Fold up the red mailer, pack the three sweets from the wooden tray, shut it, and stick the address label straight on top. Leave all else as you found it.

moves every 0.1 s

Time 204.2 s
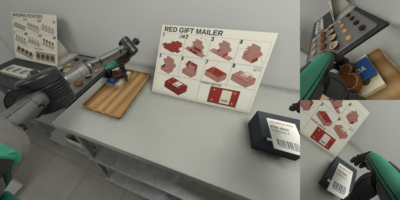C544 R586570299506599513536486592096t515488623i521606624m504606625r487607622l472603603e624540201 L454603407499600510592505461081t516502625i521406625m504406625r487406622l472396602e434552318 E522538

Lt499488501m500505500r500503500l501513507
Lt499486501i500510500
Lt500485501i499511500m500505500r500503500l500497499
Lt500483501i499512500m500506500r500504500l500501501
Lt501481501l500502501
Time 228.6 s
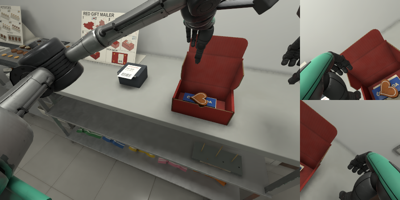C544 R589550332506599515536484592055t515512624i521582625m504582626r487584622l472584609e618544238 L536545354508597521464523410052t515487625i521420625m504420625r488419622l473417609e443536322 E522538

R494483548499500500500t500501500i500498500l500499500 L507475543503500499500i500499500e510488500
R492486548499500501500t500504500i500497500m500498500 L512485550502500499500m500499500e516491500
R493486545t500498500i501500500m500499500 L513490550502500498500
R495492529500501500500i500501500 L511509539502500499500
Ri500501500 L508525527503500499500
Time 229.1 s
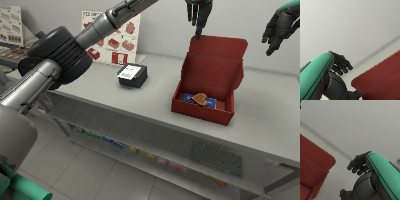C544 R585544354505599512536487592051t515514624i521580625m504580626r487581622l472583609e606538257 L541539377510596524464526410052t515487625i521420625m504420625r488419622l473417609e451532321 E522538

L505537515503500499500
L503539508
L502537505502500499500
L501530504502500499500
L501518502
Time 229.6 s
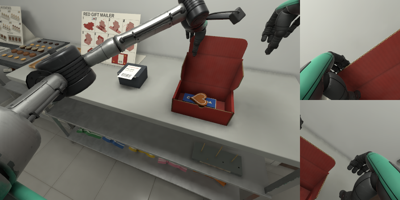C544 R586543355505599513537486592052t515514624i521580625m504580626r487581622l472583609e606538257 L543557383511595528464530412052t515487625i521420625m504420625r488419622l473417609e450542321 E522538

hold
hold
hold
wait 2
R500499501
hold
